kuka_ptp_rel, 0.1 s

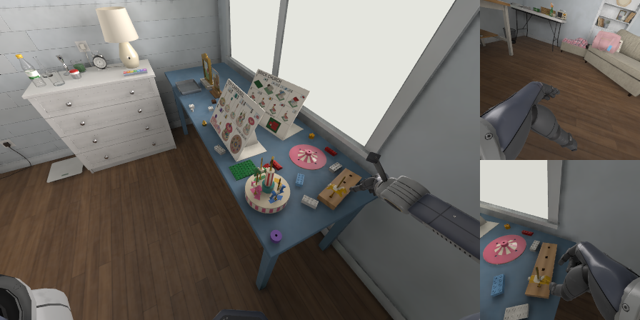R joints 78 76 -104 99 31 -52 111, 543 -398 934, 43 27 -86, 53 -85 0, 26, tips 15 18 124, 15 75 126, 6 43 74, -10 40 66, -22 39 60. L joints -42 -37 2 67 -28 -84 -134, 45 438 629, 37 67 -64, 87 -49 0, 96, tips 15 12 123, 21 -106 124, 4 -106 125, -13 -107 122, -28 -104 102. Torso joints 607. Base. Head 3 45. Camera 113 3 1471, 71 4 -71, 5 -100 0

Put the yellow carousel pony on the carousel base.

R: PTP_REL {A1 -0.27, A2 -0.45, A3 -0.10, A4 -0.47, A5 -0.43, A6 0.15, A7 0.07}
R: GRIP(26.2)
